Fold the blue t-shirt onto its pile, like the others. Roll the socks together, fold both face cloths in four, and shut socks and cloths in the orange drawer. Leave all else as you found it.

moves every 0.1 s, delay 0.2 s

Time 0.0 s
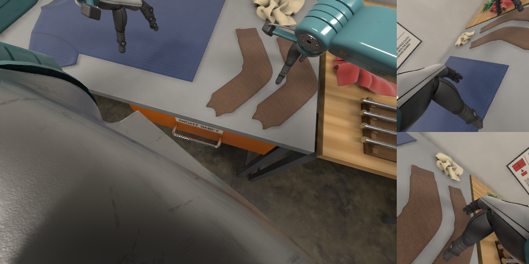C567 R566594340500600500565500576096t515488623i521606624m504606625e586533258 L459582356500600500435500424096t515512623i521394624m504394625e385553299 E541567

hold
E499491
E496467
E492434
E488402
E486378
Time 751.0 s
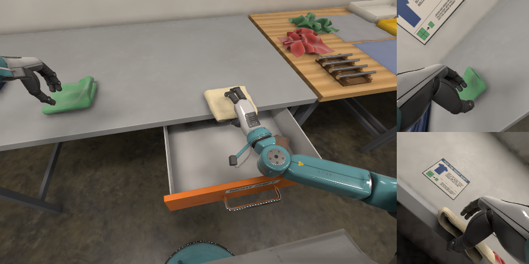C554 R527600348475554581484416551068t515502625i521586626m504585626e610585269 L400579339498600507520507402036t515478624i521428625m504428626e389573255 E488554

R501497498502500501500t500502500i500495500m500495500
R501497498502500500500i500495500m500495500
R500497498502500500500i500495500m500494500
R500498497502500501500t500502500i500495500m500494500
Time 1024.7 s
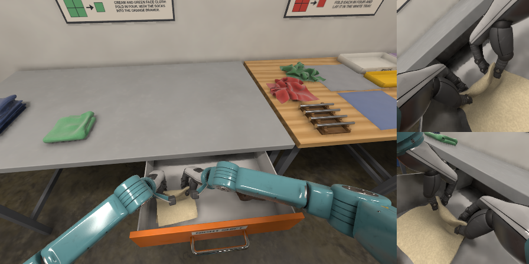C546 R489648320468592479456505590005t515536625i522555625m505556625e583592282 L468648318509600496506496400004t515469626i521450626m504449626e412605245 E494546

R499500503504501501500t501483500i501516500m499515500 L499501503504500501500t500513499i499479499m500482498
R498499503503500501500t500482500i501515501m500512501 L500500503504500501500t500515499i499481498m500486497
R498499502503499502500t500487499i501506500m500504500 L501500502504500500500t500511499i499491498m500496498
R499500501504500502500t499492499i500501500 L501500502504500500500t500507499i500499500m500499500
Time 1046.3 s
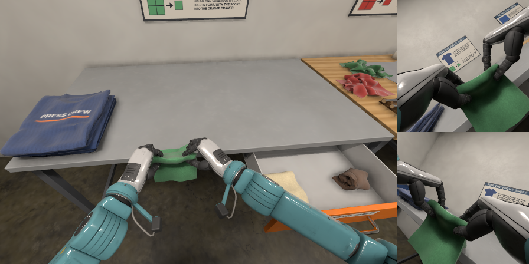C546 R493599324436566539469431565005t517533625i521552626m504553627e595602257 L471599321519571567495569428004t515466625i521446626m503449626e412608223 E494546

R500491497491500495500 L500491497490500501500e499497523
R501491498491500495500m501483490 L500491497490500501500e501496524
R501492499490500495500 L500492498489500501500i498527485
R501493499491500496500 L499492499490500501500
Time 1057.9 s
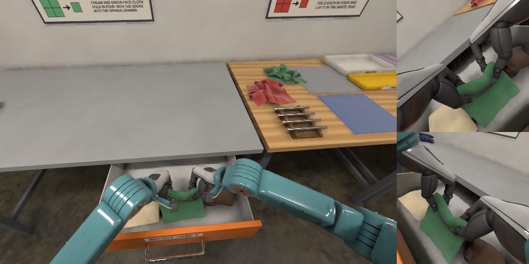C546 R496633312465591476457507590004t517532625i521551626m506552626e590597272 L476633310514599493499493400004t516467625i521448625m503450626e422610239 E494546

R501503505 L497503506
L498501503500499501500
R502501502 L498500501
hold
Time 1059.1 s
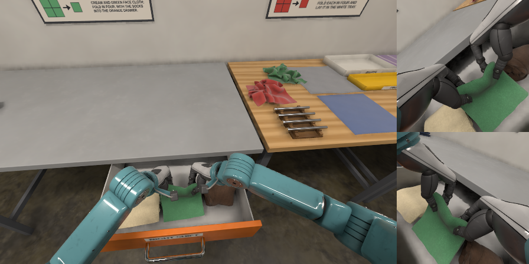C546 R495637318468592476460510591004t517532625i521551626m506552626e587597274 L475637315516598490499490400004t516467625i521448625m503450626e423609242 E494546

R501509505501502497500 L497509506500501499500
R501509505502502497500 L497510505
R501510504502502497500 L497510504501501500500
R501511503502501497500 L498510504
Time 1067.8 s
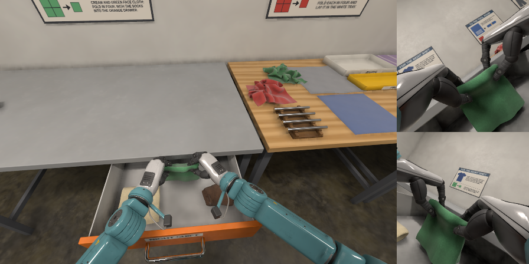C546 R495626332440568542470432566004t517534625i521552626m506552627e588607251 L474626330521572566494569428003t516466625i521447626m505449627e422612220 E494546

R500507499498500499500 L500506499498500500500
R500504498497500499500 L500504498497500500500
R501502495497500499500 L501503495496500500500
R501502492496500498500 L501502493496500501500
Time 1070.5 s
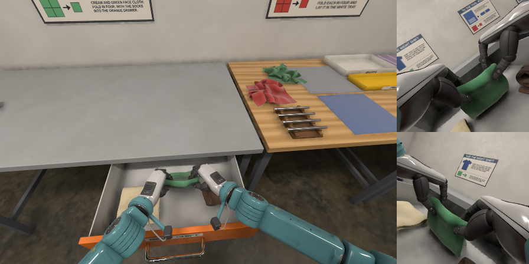C546 R496633322446579529465448578004t517533625i521552626m506552627e593604253 L475633320520584550493552415003t516467625i521447626m505450626e417610219 E494546

R500505493495501497500 L501505494494500500500
R500505494495501497500 L500505495494500500500
R500506495494501497500 L500506495493499500500
R500506495494501496500 L500506495493499500500
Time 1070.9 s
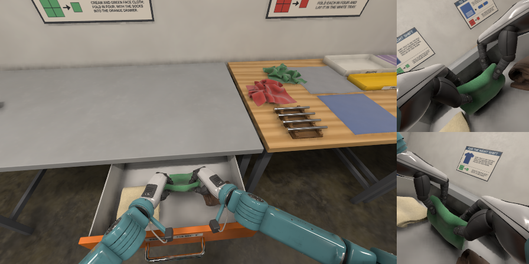C546 R496635319450583525464454582004t517533625i521552626m506552627e594604254 L475635318519588544494546411003t516467625i521447626m505450626e416610219 E494546

R500507495494501496500 L501506495494499501500
R500507495494502496500 L500507495494499501500e498500505
R500507496494502497500 L500507496493499500500
R500507496494501497500 L500507497492499500500
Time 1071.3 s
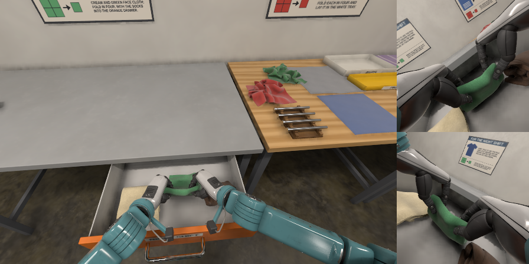C546 R496639317455588517464464586004t517533625i521552626m506552627e593603256 L475638315518592535495536407003t516467625i521448626m505450626e416610221 E494546

R500507496494501496500 L500507497492499500500
R500508497494502496500 L500508497493499500500
R500508498494502496500 L500508498493499500500
R500508499493501496500 L500508499493499500500
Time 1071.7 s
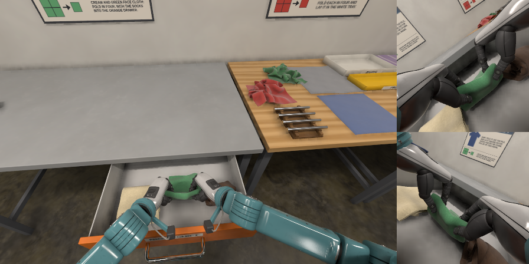C546 R496642315460591511464474590004t517533625i521552626m506552626e591603258 L475642313518595525496526404003t516467626i521448626m505450626e416610223 E494546

R500508500493501496500 L499508500493500500500
R500508500494501496500 L499508500493500501500
R500506500496501497500 L499506500494500501500
R500505500497501498500 L499504500
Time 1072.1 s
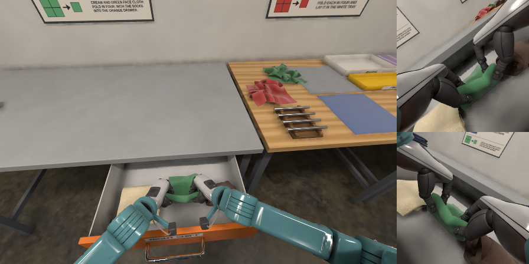C546 R496645314465594503465484592004t516533625i521551626m506552626e589603261 L475645312518597516497516401003t516467626i521448626m505450626e417610226 E494546

hold
L499501500499500500500
Rt504542478 L499501500
hold
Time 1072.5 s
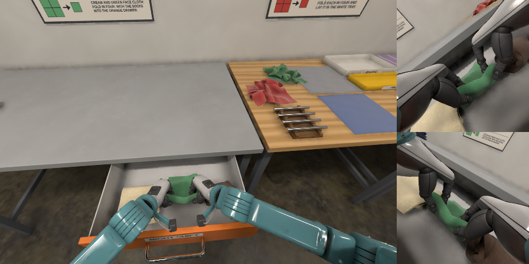C546 R496647314467594500465488593004t516533625i521551626m506552626e588604261 L475646312518598512497513401003t516468626i521448626m505450626e417610227 E494546

Rt503539482i497475487m499486492 Lt504458480i497524487m501513492
R501500501498500499500t501521492i499493496m499500497 L499501501498500500500t502477490i499507495m500499497
R500500501497500499500t499496499i500514500m498517500 L499501501497500500500t500502498i500486500m500484500
R500500502497500499500t498485500i500522500m499521500 L499500502497500501500t499514499i500478500m501481500
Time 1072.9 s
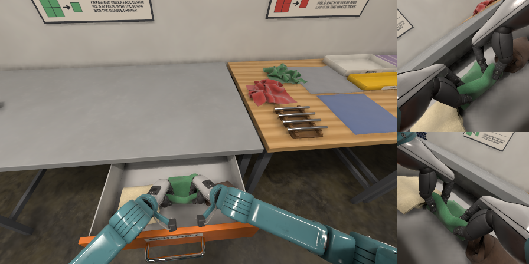C546 R496647314467594500465488593004t517533625i521551626m507552626e588604261 L475646312518598511497512401004t516468626i521448626m504450626e417610227 E494546

R500500501497500499500t499483500i500522499m498520499 L499499501497500501500t499517499i499478499m501479499
R500499500497500499500i500515498m498514498 L500499500497500500500t499515500
R499499499497500499500t500496499i500505499m498504499 L500499500497500500500t500505500i500496500m500494500
R500499499497500499500i500499500m500499500 L500500499497500500500i500501500
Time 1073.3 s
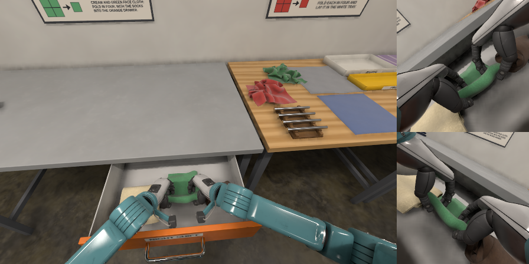C546 R496647314468595495465493594040t515519625i521574626m505575625e587603263 L475647312517598507497507400039t515480624i521425625m504427625e417610230 E494546

R500500498497500499500t500501500 L500500498497500500500t500498500m500501500
R501500498497500499500t500502500i500501500m500501500 L500500497497500500500
R501499498497500499500t500506500i500499500m500501500 L500499498497500500500
R501499498498500499500t500510499i500496500m500498500 L500499498497500500500
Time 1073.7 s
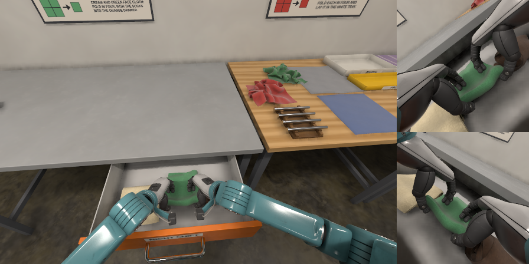C546 R496647313470595492465497594044t515518624i521576625m504576625e587602264 L475647311518598503497503400044t515483624i521424625m504424626e418610231 E494546

R501499498498500499500t501512498i500494499 L500499498497500500500
R501499498497500499500t500507499m500496500 L500499498497500500500
R501499498497500499500t500502500i500498500 L500499498497500500500
R501500497t500499501 L500500497
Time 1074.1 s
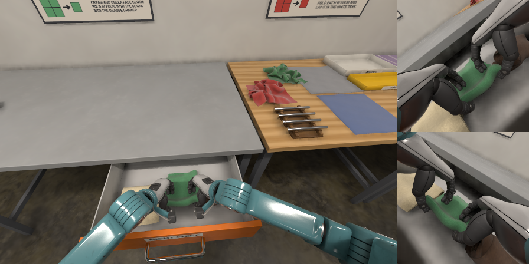C546 R497646312471595488465501594030t516528623i521571624m504575625e587602266 L475646310518598498497499400043t515482624i521424625m504425625e418610232 E494546

R501500497t500498501i500500501 L500500497
R501500497m500499500 L500500496
R501500497 L500500496
R501500497t500499500m500498500 L500500497
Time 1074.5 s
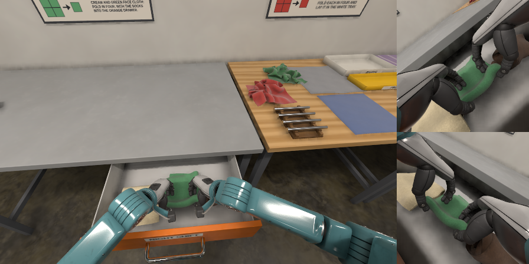C546 R497646311472595486465504594029t516528624i521571625m504573625e587602265 L475646309518598496497496400043t515482624i521424625m504425625e418610232 E494546

R501500497 L500500498
Rm500499500
hold
Rt500499500
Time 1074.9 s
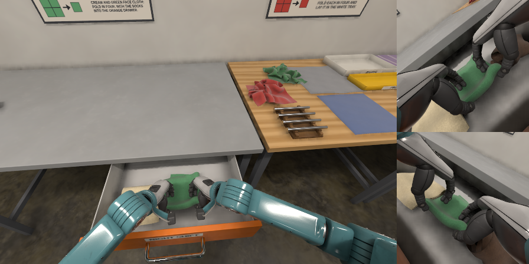C546 R498646310472595486465504594030t515527624i521571625m504572625e588602265 L475646308518598496497496400043t515482624i521424625m504425625e418610231 E494546

Ri500501500
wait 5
L499500499
hold
hold
hold
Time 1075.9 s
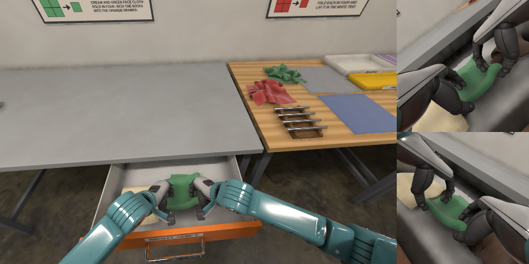C546 R498646310472595486465504594031t515526624i521572625m504572625e588602265 L475646308518598496497496400043t515482624i521424625m504425625e417610231 E494546

R500498499 L500498500
R500495498 L500495499
R500491498 L500491499
R500488499 L500488499
R499485499 L499485500
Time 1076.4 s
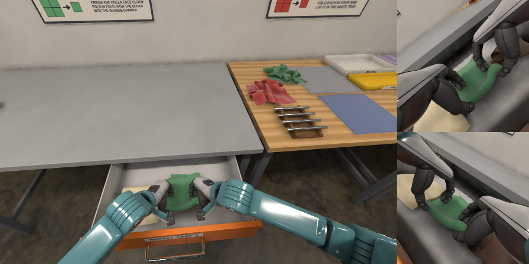C546 R498644309472595486465504594031t515526624i521572625m504572625e588602265 L475644307518598496497496400043t515482624i521424625m504425625e417610231 E494546

R500484500t500493500i500504500m500504500 L499483500
R500480501501500499500 L498480501501500500500
R501477503502500499500m500503500 L498478502502500500500e496497508
R502475504503500499500 L496476503
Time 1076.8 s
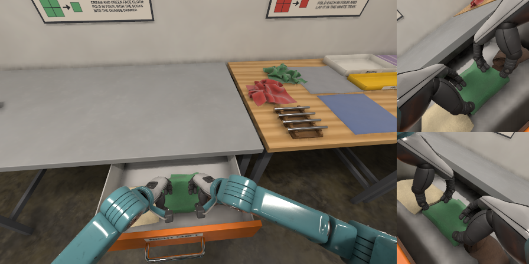C546 R498637309473595487466503594039t515521624i521575625m504575625e588601267 L474637307518598497497497400043t515482624i521424625m504425625e417609233 E494546

R503474505503500499500 L495474504502500500500
R504473506502500499500 L495473504502500500500
R505474507503500499500e502491513 L494473505502500500500
R507474508504501499500 L490474506503501500500
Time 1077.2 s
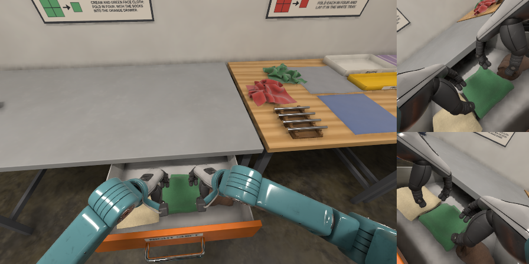C546 R499627311473596490466500594042t515519624i521576625m504576625e588600269 L473627309518598499497500400043t515482624i521424625m504425625e416608236 E494546

R510474509504502499500 L486474507504501500500
R514474510504502499500 L483474508504501500500
R516475511504501499500 L482475509504501500500
R514480510504501499500 L484480507503500500500
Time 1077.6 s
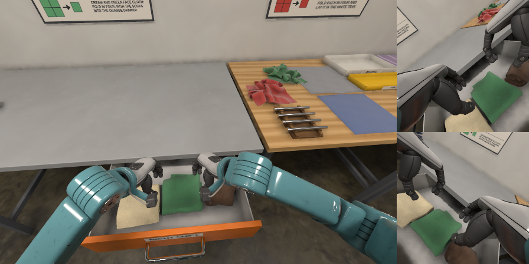C546 R503615315475597497468495595042t515519624i521576625m504576625e590595275 L467615312518598505496505400043t515482624i521424625m504425625e412605241 E494546

R510486507503501499500 L488486505502500500500
R505493503 L493493503
hold
R501500501
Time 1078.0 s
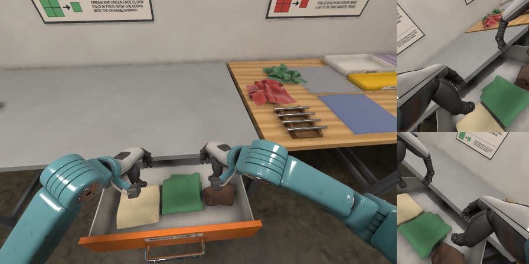C546 R508608319476597501469491595042t515519624i521576625m504576625e593592276 L462608314518598508495509400043t515482624i521424625m504425625e408603243 E494546

hold
R500500500
R500498500 L500501500
R500495500e497499497 Le499495497
R500492500e495497494 Le498492494
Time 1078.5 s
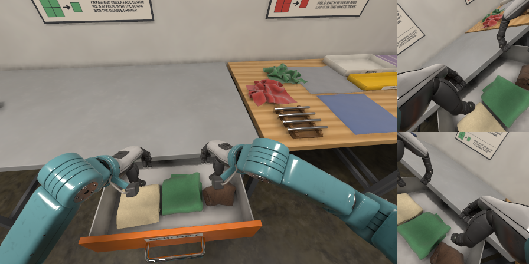C546 R508608319476597501469491595042t515519624i521576625m504576625e593592277 L461608314518598508495509400043t515482624i521424625m504425625e408603243 E494546

R499490499e495495493 Le499490491
R499488499e495492493 Le500489490
R500486500e496489493 L501501500e500486489
R501484500e496486492 Le500484488
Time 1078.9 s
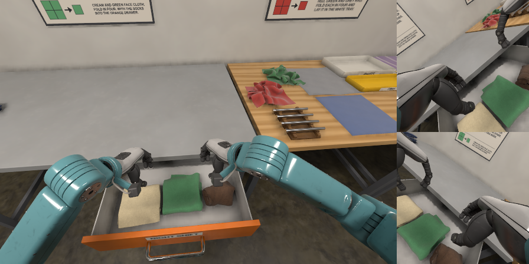C546 R508608320476597501468491594042t515519624i521576625m504576625e591594276 L461613316518598508495509400043t515482624i521424625m504425625e408603242 E494546

R500482500e496484493 L500501500e501483487
R500480500e496483493 Le501482487
R500479500e496482493 Le501481488
R500478500e495481494 Le501480488
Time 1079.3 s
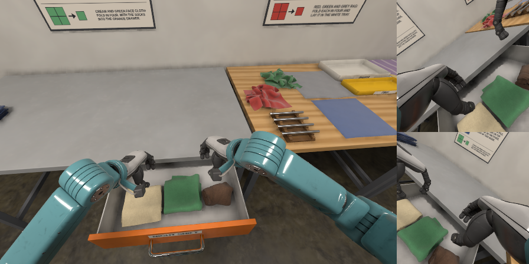C546 R507608324476597501469491595042t515519624i521576625m504576625e589595276 L461621319518598508495509400043t515482624i521424625m504425625e408604240 E494546

R500478500e495481494 Le502480489
R500479500e496481494 Le502480490
R500480500e496481494 Le503481491
R500480500e496481494 Le503481491
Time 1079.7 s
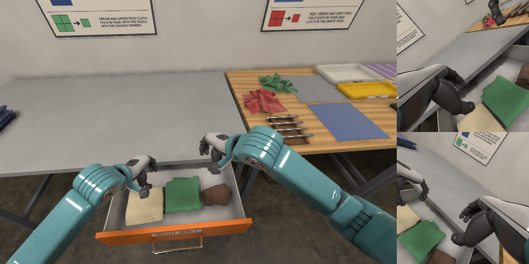C546 R507608326476597501469491595042t515519624i521576625m504576625e587597277 L461629322518598507495508400043t515482624i521424625m504425625e408606239 E494546

R500481500e497481494 Le503481492
R500483500e497483494 L500499500e503482493
R500485500e496486495 Le503485495
R500487500e496489496 Le502488496
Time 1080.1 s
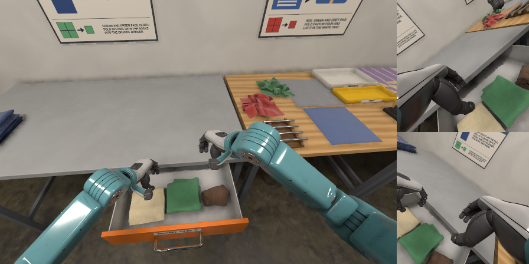C546 R507608329476597501469491595042t515519624i521576625m504576625e585598277 L460638325518598508495509400043t515482624i521424625m504425625e409607239 E494546

R500490500e496492497 Le502490497
R500492501e496494497 L500499500
R500495500e496497497
R500498500e497500498
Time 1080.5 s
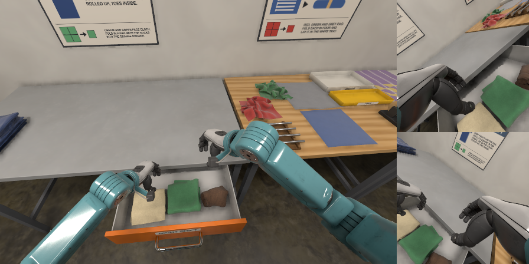C546 R507609331476597501469491595042t515519624i521576625m504576625e584599277 L460643326518598507495508400043t515482624i521424625m504425625e410607238 E494546

hold
L500499500
hold
hold
L501500491500500501500t500498500i500502500m500503500
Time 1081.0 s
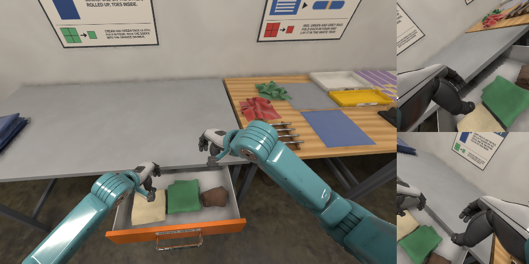C546 R507609331476597501469491595042t515519624i521576625m504576625e582599276 L460644327518598508495509400043t515482624i521424625m504425625e410606238 E494546

L503500481t500492500i500508500m500508500
L505501471499500502500t500489500i500511500m500512500
L506501464498501503500t500489500i500511500m500512500
L507503461498501504500t500490500i500511500m500511500
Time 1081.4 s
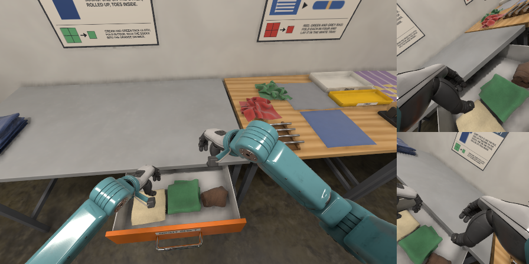C546 R507609331476597501469491595042t515519624i521576625m504576625e583599276 L461644320516598507495508400029t515476624i521431625m504432625e410607233 E494546

L507504461499501504500t500492500i500504500m500505500
L508504461499501504500t500497500i500505500m500503500
L508505461498501504500t500499500i500501500
L509507460497502504500t501495498i500505499m500503499e500498475
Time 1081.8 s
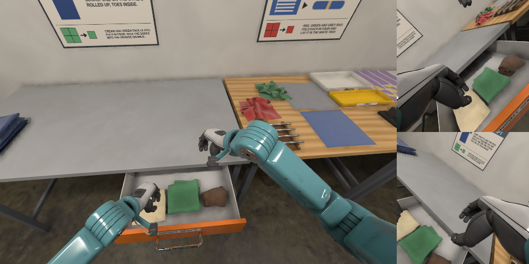C546 R507609331476597501469491595042t515519624i521576625m504576625e583599276 L464645303511599505493506400010t515466624i521440625m504441625e409607221 E494546

L509509459498502505500t500499500i500501500m500501500e500497475
L510512461498502505500t500496499i500503499m500502499
L510514465498502505500t501490497i500506498m500503499
L509517472498502504500t500500501i500499500m500499500
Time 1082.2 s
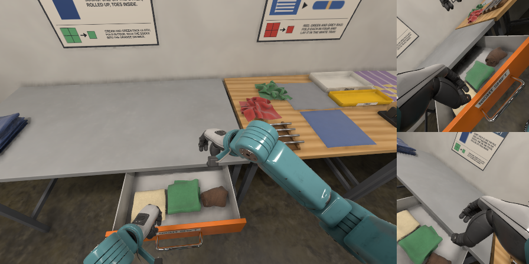C546 R507609331476597501469491595042t515519624i521576625m504576625e583599276 L468649286504600502490503400005t515463624i521443625m504443625e410606210 E494546

L508520478t500500501i500500501m499500500
L508525483499501501500t499505502i500497502m500498501
L507529486
L506530491i500499500
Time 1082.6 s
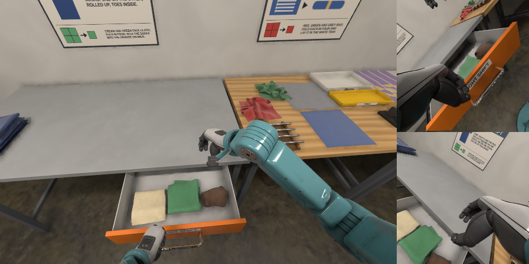C546 R507609331476597501469491595042t515519624i521576625m504576625e583599276 L471658276500600500488500401002t515461624i521444625m504444625e413606203 E494546

L504528494
L503525497
L502522498e504502502
L501520499e503502503
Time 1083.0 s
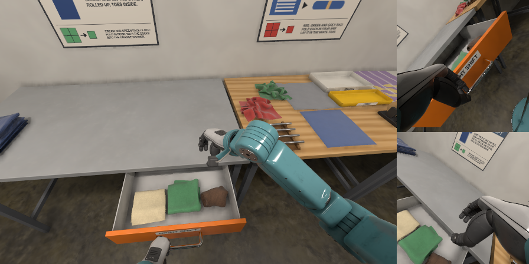C546 R507609331476597501469491595042t515519624i521576625m504576625e582599276 L473669273500600500488500401005t515463625i521443625m504443625e415606201 E494546

L501519499e504502503
L501514500
L500509500
hold
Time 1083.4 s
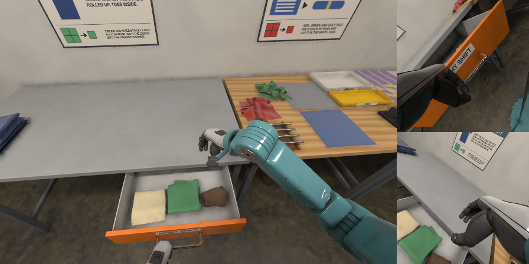C546 R507609331476597501469491595042t515519624i521576625m504576625e582599276 L474678272500600500488500401005t515463625i521443625m504444625e418607202 E494546

Lm500497501
Lm499496502
L499502500m499495502
Lm499494502
L498503501
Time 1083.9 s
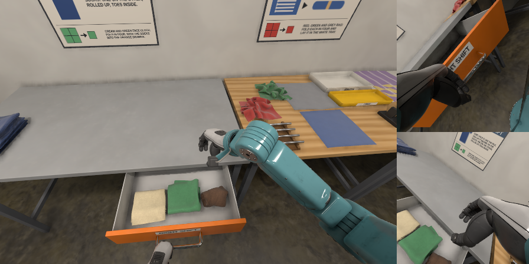C546 R507609331476597501469491595042t515519624i521576625m504576625e582599276 L474678272500600501488501401004t515463625i521443625m504446624e418607202 E494546

L498504503m500494502
L498504504500499500500m500493503
L499504506m500492503
L499504507
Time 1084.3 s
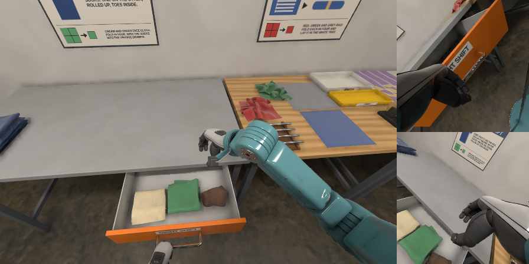C546 R507609331476597501469491595042t515519624i521576625m504576625e582599276 L474679273500600501488501401004t515463625i521443625m504445624e418607202 E494546

L499504508501500500500m500492503
L498503509
L498501510501499500500
L498501512501499500500
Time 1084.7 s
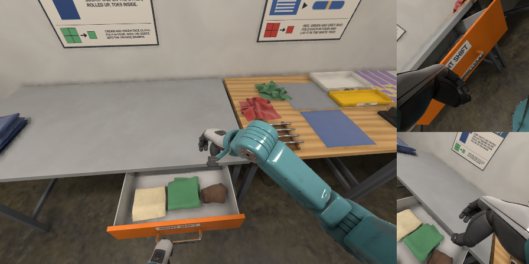C546 R507609331476597501469491595042t515519624i521576625m504576625e582599276 L474680275500600502489502401006t515463625i521443625m504442626e419608203 E494546

L499501513502499500500m499495501
L498501513502499500500
L498500514502499500500m499496501
L498500516502499500500
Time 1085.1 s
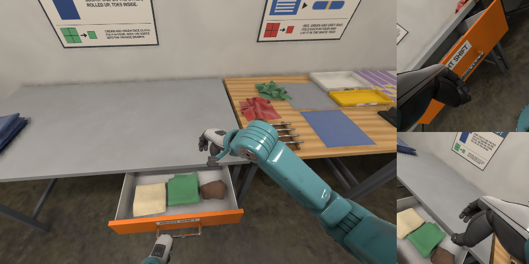C546 R507609331476597501469491595042t515519624i521576625m504576625e582599276 L474680279500600505490505401006t515463625i521443625m504441626e420609205 E494546

L497500517502499500500m500497501
L497500517502498500500
L498500517502498500500
L498500518503499500500
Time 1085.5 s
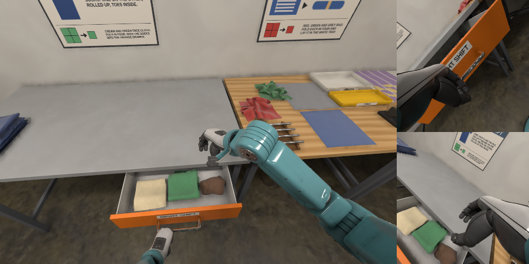C546 R507609331476597501469491595042t515519624i521576625m504576625e582599276 L473681285500600507491507401006t515463625i521443625m504442626e421610207 E494546

L498500519503499500500m499497501
L498500519503499500500e501502512
L497499520503498499500
L497499520503498499500m500496501
